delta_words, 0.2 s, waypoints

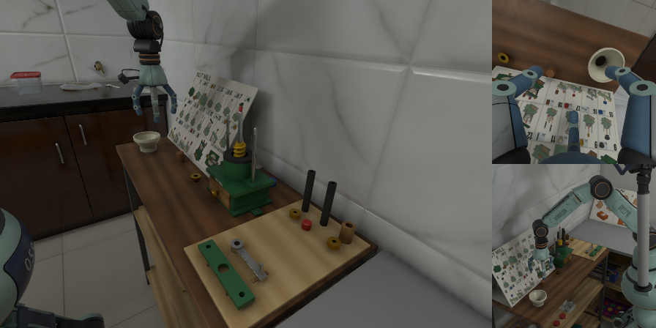R -282 234 805, 0 100 0, -32 0 95, 106, tips 0 -61 147, 52 30 147, -53 30 147. Base. Camera 394, 2 45 89, 100 -4 0

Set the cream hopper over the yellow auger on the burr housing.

R left 62 down 46 away 51 cw 14 open 1t500500500i500500500m500500500 B500500500
